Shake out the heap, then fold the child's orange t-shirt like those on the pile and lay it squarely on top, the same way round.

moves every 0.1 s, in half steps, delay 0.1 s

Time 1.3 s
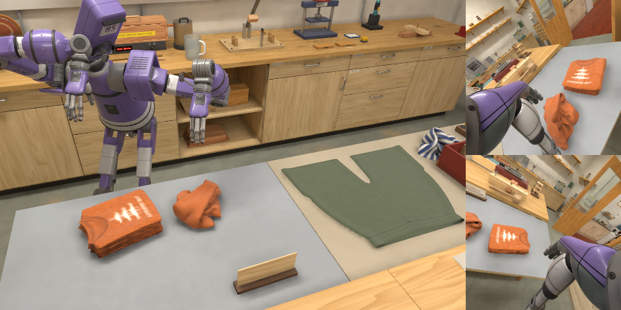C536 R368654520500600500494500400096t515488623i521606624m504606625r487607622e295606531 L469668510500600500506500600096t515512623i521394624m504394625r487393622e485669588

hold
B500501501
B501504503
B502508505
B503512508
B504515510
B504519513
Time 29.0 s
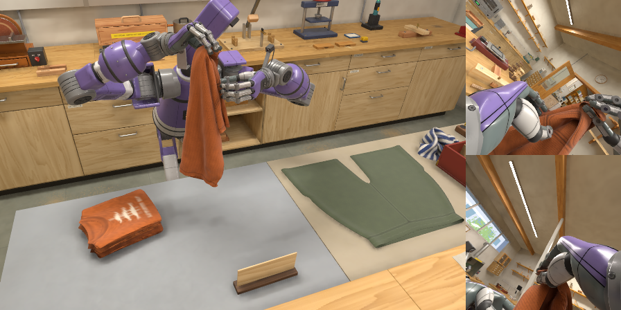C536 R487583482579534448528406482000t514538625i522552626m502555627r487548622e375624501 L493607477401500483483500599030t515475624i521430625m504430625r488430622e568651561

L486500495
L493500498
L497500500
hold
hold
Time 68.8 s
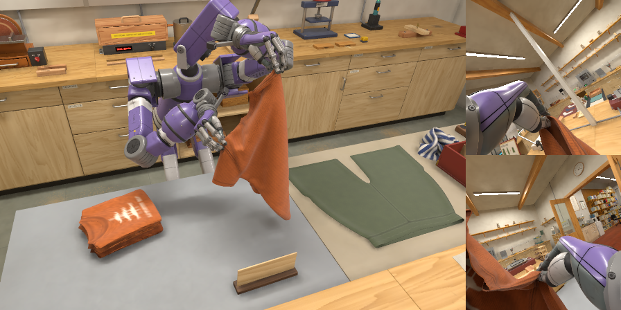C536 R492645459559543431444460427000t514542624i522550626m503549626r488547622e421680495 L530591467553568450451573547000t516461625i522448626m503452626r487453622e542610548

R474468492496492524500 L516516511501512502500
R474466492494492525500 L516516511500512500500
R475468491494492525500 L514516512500512500500
R475464491494492525500 L514518512501512502500
R477464493494492525500 L514518512501512502500
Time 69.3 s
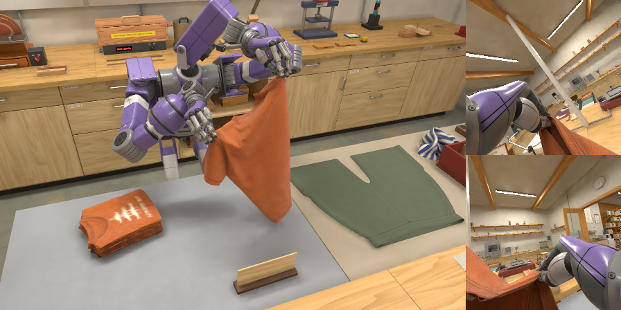C536 R485636456552554433462444426000t514542624i522550626m503549626r488547622e411670490 L534596470546569444457572554000t516461625i522448626m503452626r487453622e552616554

R478464494494492525500e470460490 L513520513500512500500
R481464495496492524500 L510520510500512500500
R482466493496492524500 L509518508503512500500
R482466493496492524500 L509518508503512500500
R484466495496492524500 L507518509500512500500
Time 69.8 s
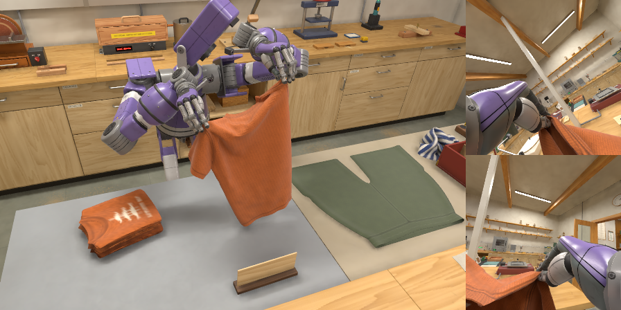C536 R479627455544562434482435426000t514543624i522550626m503549626r488547622e405660489 L536601473539570440463572559000t516461625i522448626m503452626r488453622e560621559

R485468497496492524500 L507518509500512500500
R486468495494492522500 L505518509501512502500
R488470497496492521500 L503516508501510502500
R488472497496494521500 L505516506501510502500e516512521
R490472497495494519500 L502514506500510500500e514508522
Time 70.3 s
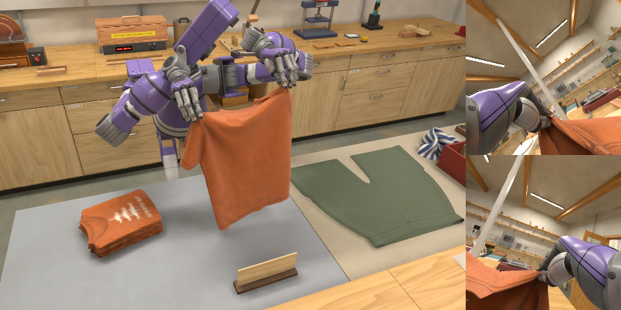C536 R475619454536567435499430428000t513543624i522550626m503549626r488547622e402654488 L537605475533570437468571562000t516461625i522448626m503452626r487453622e564625563

R492476499495494519500 L502512506500510500500
R490478497496494518500 L501512504501510502500
R492478499496494518500 L501510504501508502500
R493480498497494515500 L501508504500508500500
R494482499497494515500 L502510503500508500500
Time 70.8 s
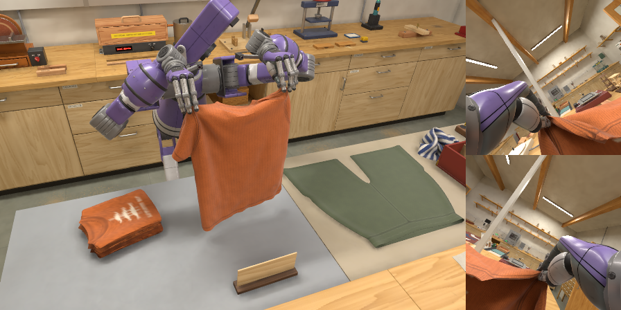C536 R473613453527570434516429431000t513543624i522550626m503549626r488547622e400646489 L538609476527570434474571565000t516461625i522448626m503452626r488453622e568629568

R496484498497496512500e490478503 L501508502500506500500
R496486498497496510500e490480503 L500506503500504500500
R497492500498498507500e494488502 L498504501500504500500
Re500498500
hold
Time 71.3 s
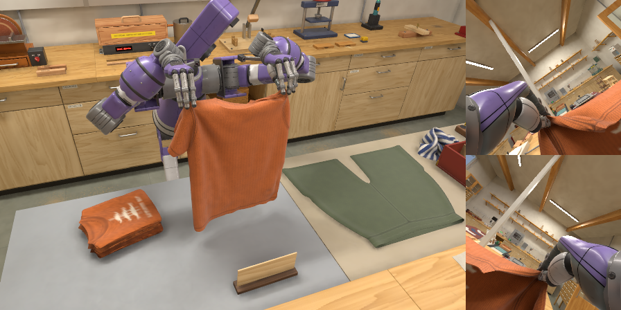C536 R472610453523571433524429433000t513543624i522550626m503550626r488547622e398642489 L537610476524570433476571566000t516461625i522448626m503452626r488453622e569631570

R500500500
hold
hold
hold
hold
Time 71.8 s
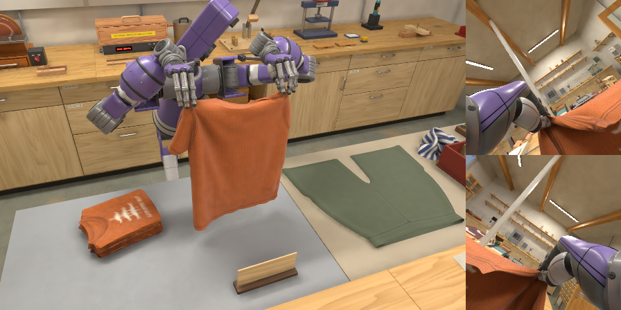C536 R472610453523571433524429433000t513543624i522550626m503550626r488547622e398642489 L537610476524570433476571566000t516461625i522448626m503452626r487453622e569631570

hold
hold
hold
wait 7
B497500500
B486500500
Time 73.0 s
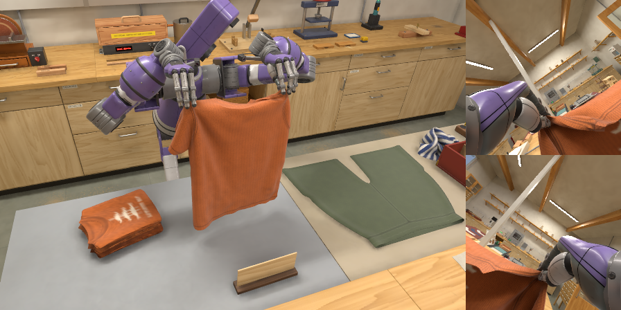C536 R472610453523571433524429433000t513543624i522550626m503550626r488547622e398642489 L537610476524570433476571566000t516461625i522448626m503452626r488453622e569631570

B475500500
B472500500
B481500500
hold
hold
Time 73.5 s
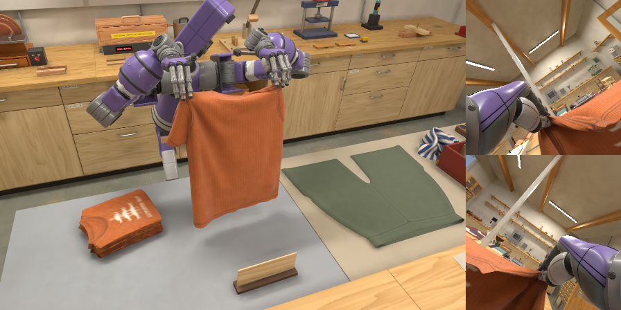C536 R468609465524570433523429434000t513543624i522550626m503550626r488547622e395642499 L533609488524570432476572566000t516461625i522448626m503452626r488453622e565631580

hold
hold
Li495530484
hold
Lm502514492
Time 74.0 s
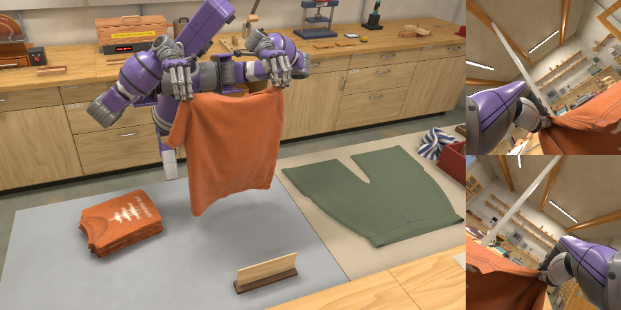C536 R468610463523571433523429433000t513543624i522550626m503550626r488547622e395642499 L534610486524570433476571566000t516461625i522449626m503452625r488453622e566631579

Lt506454473
Lm502514492
hold
hold
hold
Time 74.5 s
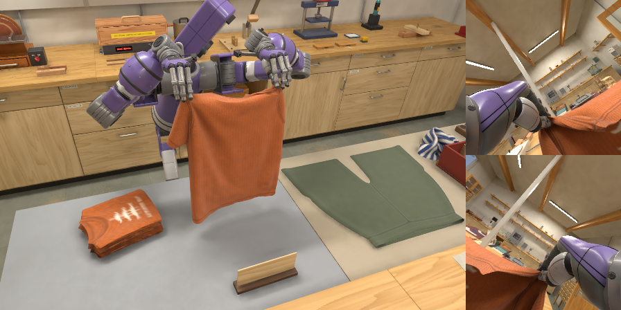C536 R468610462523571433523429433000t513543624i522550626m503550626r488547622e395642499 L534610486524570433476571566000t516461625i522449626m504452626r488453622e566631579

hold
hold
hold
hold
hold
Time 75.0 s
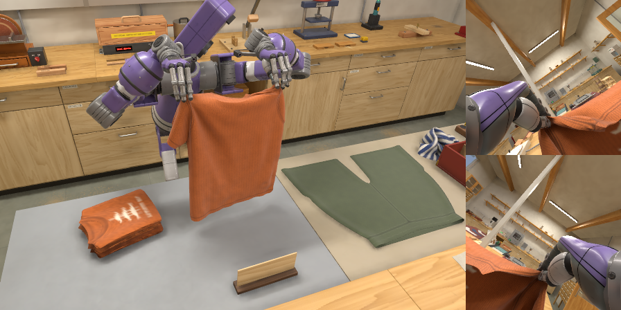C536 R468610462523571433523429433000t513543624i522550626m503550626r488547622e395642499 L534610486524570433476571566000t516461625i522449626m504452626r488453622e566631579

hold
hold
hold
hold
hold
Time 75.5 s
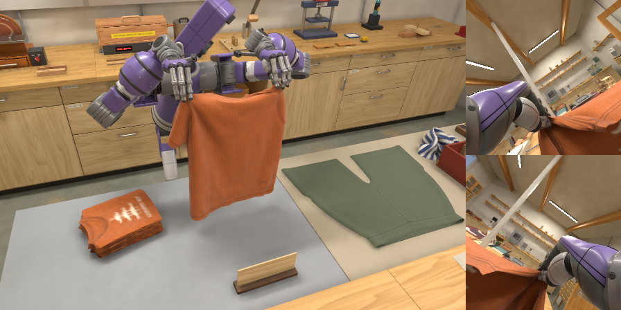C536 R468610462523571433523429433000t513543624i522550626m503550626r488547622e395642499 L534610486524570433476571566000t516461625i522449626m504452626r488453622e566631579

L500498500
R500492497499492498500 L504492499499508498500
R501484494496484498500 L509484498497514500500
R499478493495480496500 L513478497496520498500
R500474490493476498500 L516474498494524499500
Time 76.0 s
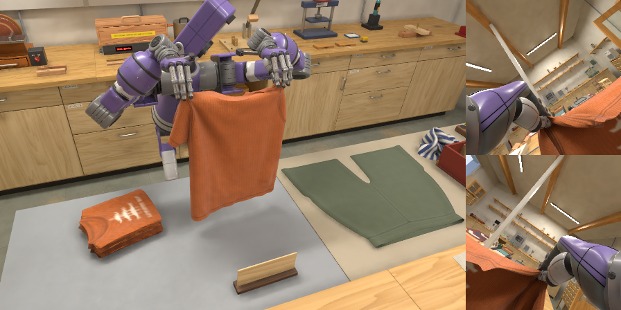C536 R469608462529569434528428437000t513543624i522550626m503550626r488547622e393644499 L535608485520569431481572567000t516461625i522449626m504452626r488453622e567632582

R501474492493474498500 L516474498492526499500
R501474492495474496500 L515474496492524499500
R501478492495478496500 L515476496494522499500
R501470489494482495500 L512468493492518499500
R508414474479490483500 L516414478473510498500e491486482
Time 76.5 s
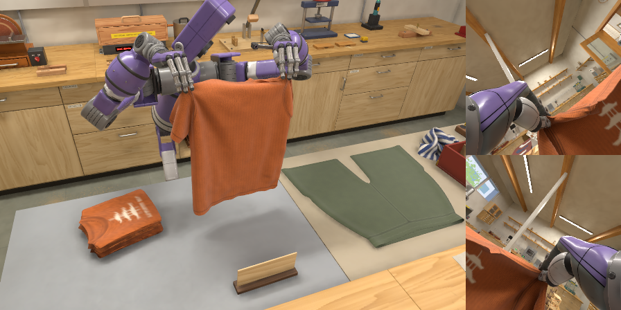C536 R470602460543565438538424447000t513543624i522549625m503550626r488547622e390645499 L538602484506565425495576565000t516461625i522449626m504452626r488453622e569634585

R513366462466496473500 L516366465458504497500e479472460
R509400473474500480500 L510400474469500499500e483478468
R501478494495500496500 L502480493493500501500e497498492
R491594527527500522500 L490594526534500502500e515516529
R485678549552500541500 L479676549565500503500e522524548
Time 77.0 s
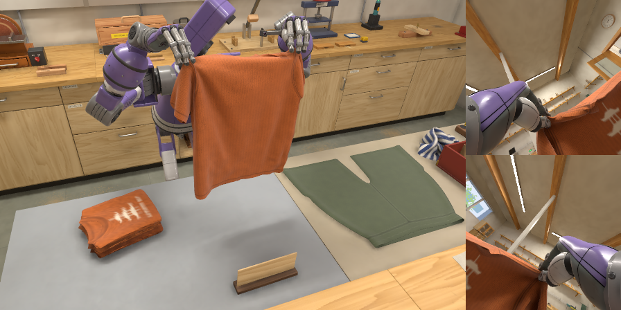C536 R472581454554549431530413461000t513543624i522549625m503550627r488547622e394640499 L541581478502549413499587549000t516461625i522449626m504452626r488453622e566631580

R488636540540500532500 L485636539552500502500e514514535
R494540512511500511500 L497540512517500499500
R508406474474500480500 L510404474466500498500
R516322449448500459500e539462498 L519322450435500497500e478476452
R512362463460500468500 L515364463450500498500
